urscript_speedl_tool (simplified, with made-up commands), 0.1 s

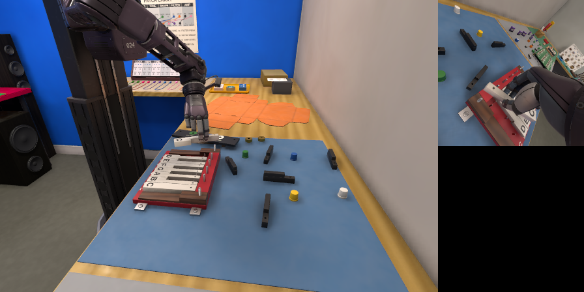R -53 282 617, 1 100 0, 16 0 -99, 8, tips 13 28 104, 21 48 105, 5 49 105, -9 35 48, -18 34 44. Base. Camera 374, -1 46 89, 100 2 0

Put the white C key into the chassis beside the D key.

speedl(in_tool([-0.074, -0.031, 0.051, 0.02, 0.02, 0.73]), a=5)
rq_move(255)
set_thumb([0.000, 0.000, 0.000])
set_index([0.000, 0.000, 0.000])
set_middle([0.000, 0.000, 0.000])
set_ring([0.000, 0.000, 0.000])
set_little([0.000, 0.000, 0.000])
set_base([0.000, 0.000, 0.00])
